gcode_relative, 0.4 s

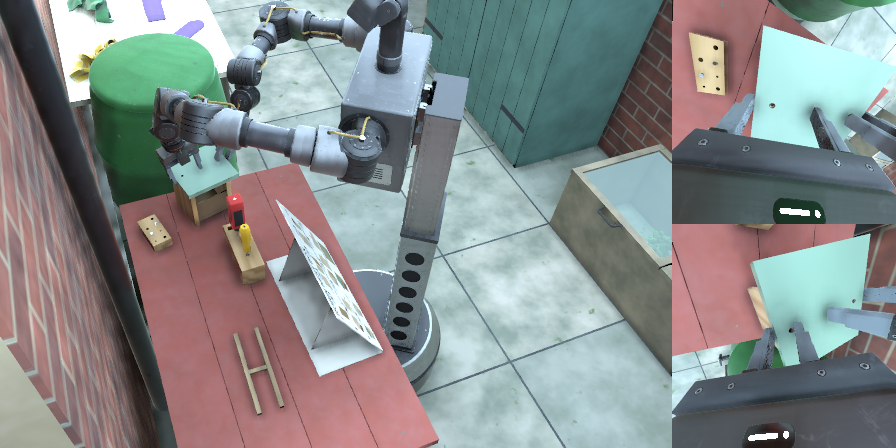R 526 21 193, 30 35 -89, 57 68 46, 29. L 608 117 195, -9 -13 -99, -63 -76 15, 79. Base. Camera -110 1382 1576, 13 -65 -75, -97 -23 4

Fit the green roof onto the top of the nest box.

T1 G91 G1 X-0.1 Y-0.1 Z-3.5 A0.0 B0.0 C0.0 S26.7
T2 G91 G1 X-0.2 Y-0.5 Z-3.6 A0.0 B0.0 C0.0 S76.3
